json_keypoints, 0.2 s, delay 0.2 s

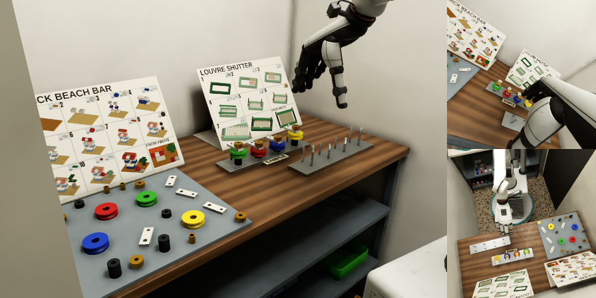R 539 11 1095, 0 0 -100, 100 0 0, 136, tips 21 -16 175, 30 148 177, 6 149 178, -18 150 173, -40 147 146. Base. Camera -120 611 1330, 82 -41 -41, -45 -89 -1
{"arm": {"points": [538.9, 10.7, 1215.0, 460.6, 10.7, 1095.0, 616.9, 10.7, 1094.9], "thumb": [21.2, -15.5, 175.3], "index": [29.9, 148.4, 177.0], "middle": [5.6, 149.1, 178.0], "ring": [-17.8, 149.7, 172.7], "little": [-39.9, 147.0, 145.9]}, "base": [0.0, 0.0, 0.000]}

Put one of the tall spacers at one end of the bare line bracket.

{"arm": {"points": [539.0, 11.4, 1214.9, 460.8, 11.4, 1095.0, 617.1, 11.4, 1094.9]}, "base": [25.6, 98.5, 0.002]}
